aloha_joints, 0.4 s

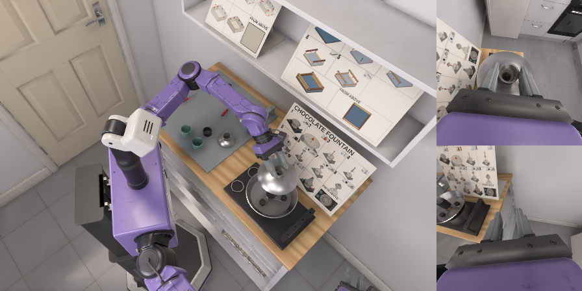R joints 111 65 64 65 135 66 -88, 660 -404 255, 55 65 -53, 76 -65 0, 31. L joints 109 39 89 104 92 58 -16, 529 -22 321, 31 -67 -67, -91 -42 0, 43. Torso joints 778. Base. Camera 200 -490 1325, 12 52 -85, 98 -22 0
[1.904, 0.686, 1.550, 1.809, 1.598, 1.006, -0.271, 0.46, 1.939, 1.133, 1.118, 1.137, 2.362, 1.159, -1.530, 0.33, 0.778, 0.000, 0.000, 0.000]

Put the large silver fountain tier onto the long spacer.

[1.849, 0.704, 1.513, 1.850, 1.553, 0.930, -0.237, 0.35, 1.938, 1.132, 1.118, 1.136, 2.362, 1.159, -1.530, 0.33, 0.777, 0.000, 0.000, 0.000]
